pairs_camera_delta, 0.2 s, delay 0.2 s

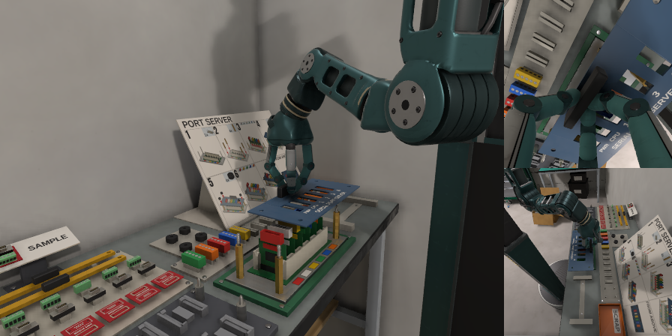R 83 40 686, 5 98 21, 81 8 -58, 5, tips 0 -18 152, 6 3 148, -6 3 149. Base. Camera 320, -3 -98 -22

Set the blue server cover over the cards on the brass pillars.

position x=-40 y=+16 z=-55 rotation rx=-0.6 ry=+0.1 rz=-0.1 grip=+28 thumb thumb_x=+0 thumb_y=+42 thumb_z=-34 index index_x=-20 index_y=-26 index_z=-24 middle middle_x=+23 middle_y=-26 middle_z=-26 | base forward=+0 left=+0 turn_left=+0.0
